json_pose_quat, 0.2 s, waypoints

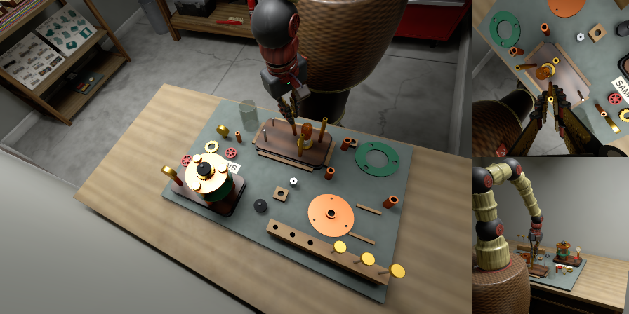R 423 155 157, -14 5 -99, 94 -29 -15, 8. Base. Camera 753 421 668, -22 -47 -85, -72 67 -19
{"arm": {"position": [0.423, 0.155, 0.157], "rotation": [0.062, -0.803, -0.591, 0.044], "gripper": 0.008}, "base": [0.000, 0.000, 0.000]}

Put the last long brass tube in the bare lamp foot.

{"arm": {"position": [0.424, 0.154, 0.155], "gripper": 0.000}}
